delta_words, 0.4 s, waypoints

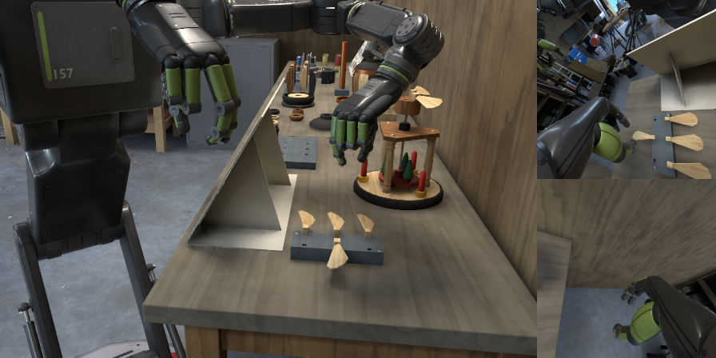R -77 144 534, 1 100 0, 75 0 -67, 45, tips 15 17 124, 24 77 126, 6 77 125, -10 40 66, -22 40 59. L 148 262 785, 0 100 -1, 90 1 44, 14, tips 15 -27 124, 15 -67 125, 6 -44 74, -10 -40 66, -22 -38 59. Base. Camera 464, 0 36 93, 100 -1 0

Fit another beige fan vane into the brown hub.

R right 0 open 1t500500500i500500500m500499500r500500500l500500500 L left 33 down 88 near 55 cw 27t500500500i500500500m500500500r500500500l500500500 B500500500
